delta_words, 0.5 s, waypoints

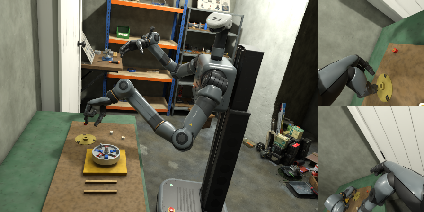R -117 297 1467, -2 39 -92, -100 5 4, 96, tips 17 -13 122, 29 106 124, 6 107 125, -18 107 121. L -239 557 1059, -18 89 -42, 98 15 -12, 15, tips 17 -24 123, 25 -68 125, 6 -44 75, -13 -40 66. Camera 648, 5 38 92, 99 -13 0

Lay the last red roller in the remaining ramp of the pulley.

R right 0 L left 53 down 40 away 107 tipnear 2 cw 17 tipleft 1 open 1t500500500i501500500m500500500r500500500
